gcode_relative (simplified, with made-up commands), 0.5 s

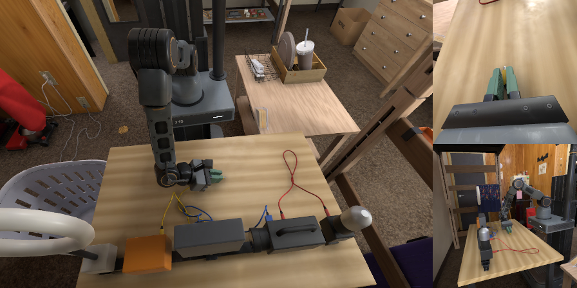R 460 67 24, -3 86 -51, 100 3 -1, 10. Base. Camera 785 2 667, -59 11 -80, 18 98 0

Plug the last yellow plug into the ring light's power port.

G91 G1 X3.1 Y-1.9 Z46.6 A0.2 B-0.3 C-0.8 S0.0
